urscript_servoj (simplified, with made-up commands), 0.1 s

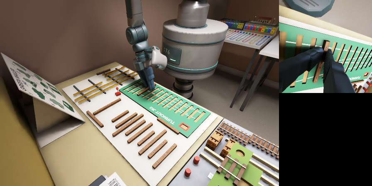R joints -1 52 133 94 21 -103, 367 97 706, -7 36 -93, -14 92 37, 8. Torso joints 172. Base. Camera 744 575 1126, -43 -67 -60, -83 56 -2
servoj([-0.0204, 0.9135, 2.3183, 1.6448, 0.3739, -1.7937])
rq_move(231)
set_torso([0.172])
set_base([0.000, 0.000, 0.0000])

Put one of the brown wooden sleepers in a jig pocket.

servoj([-0.0206, 0.9159, 2.3138, 1.6369, 0.3736, -1.7851])
rq_move(220)
set_base([0.000, 0.000, -0.0001])
